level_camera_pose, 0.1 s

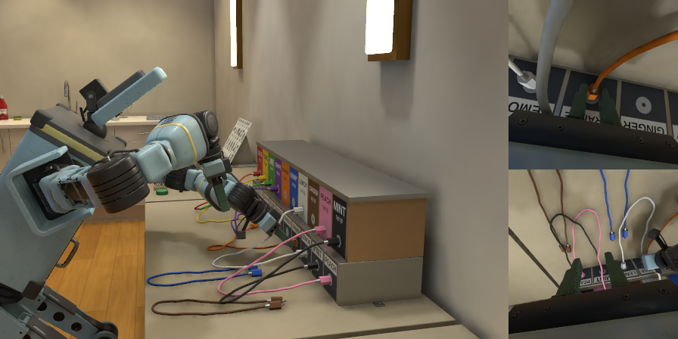R -80 326 1251, 26 96 6, -21 -1 98, 38. L 101 507 1494, 70 70 15, -20 -1 98, 19. Base. Camera 557, 0 19 98, 100 1 0
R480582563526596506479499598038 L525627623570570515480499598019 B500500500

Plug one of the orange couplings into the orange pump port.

L526627624571569515480500598000
